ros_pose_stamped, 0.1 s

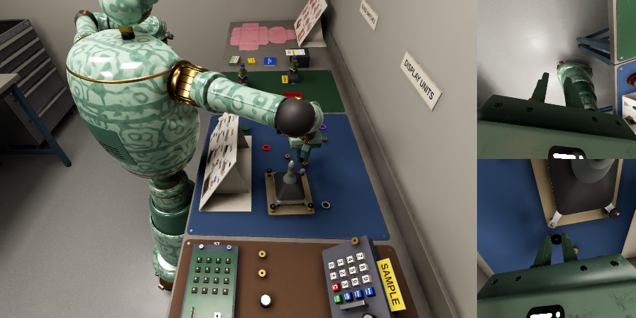R 266 -508 84, 0 0 -100, -59 81 0, 20. L 399 301 191, 0 0 -100, -7 -100 0, 30. Base. Camera -462 -746 848, 56 42 -71, 55 -83 -5
right_pose: {position: {x: 0.2658, y: -0.5083, z: 0.0841}, orientation: {x: -0.310, y: 0.951, z: -0.001, w: 0.000}}
right_gripper: {position: 0.0199}
left_pose: {position: {x: 0.3994, y: 0.3006, z: 0.1913}, orientation: {x: -0.999, y: 0.034, z: 0.000, w: 0.001}}
left_gripper: {position: 0.0302}
base: {forward: 0.0000, left: 0.0000, turn_left: 0.000}

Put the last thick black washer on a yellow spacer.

right_pose: {position: {x: 0.2549, y: -0.5241, z: 0.0732}, orientation: {x: -0.291, y: 0.957, z: -0.001, w: 0.000}}
right_gripper: {position: 0.0150}
left_pose: {position: {x: 0.3995, y: 0.3006, z: 0.1913}, orientation: {x: -0.999, y: 0.034, z: 0.000, w: 0.001}}
base: {forward: 0.0000, left: 0.0000, turn_left: 0.001}
